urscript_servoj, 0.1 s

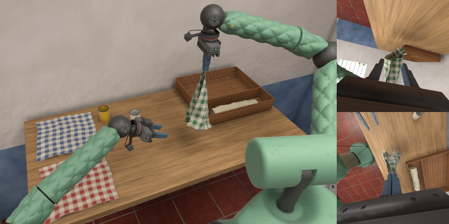R joints 127 43 -94 104 -59 104 -15, 658 -169 454, 0 0 -100, 98 -19 0, 1. L joints 75 55 -68 124 115 -47 -30, 631 44 209, 0 -87 -48, 100 0 0, 47. Torso joints 531. Base. Camera -130 466 1019, 67 -40 -63, -48 -87 4
servoj([2.2097, 0.7561, -1.6325, 1.8179, -1.0247, 1.8132, -0.2629]) # right
rq_move(253) # right
servoj([1.3107, 0.9520, -1.1885, 2.1694, 2.0025, -0.8168, -0.5289]) # left
rq_move(146) # left
set_torso([0.531])
set_base([0.000, 0.000, 0.0000])

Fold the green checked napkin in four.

servoj([2.1924, 0.7556, -1.6093, 1.8160, -1.0324, 1.8268, -0.3957]) # right
rq_move(251) # right
servoj([1.3297, 0.9388, -1.2043, 2.1801, 1.9854, -0.8031, -0.4973]) # left
rq_move(153) # left
